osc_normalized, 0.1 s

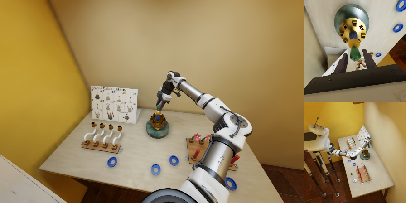R 761 189 1022, -20 29 -94, -82 -57 0, 45. Base. Camera 250 32 1483, 73 29 -62, 37 -93 0

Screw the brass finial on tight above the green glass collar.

[0.001, -0.003, 0.031, 0.000, 0.000, 0.000, 0.18, 0.000, 0.000, 0.000]
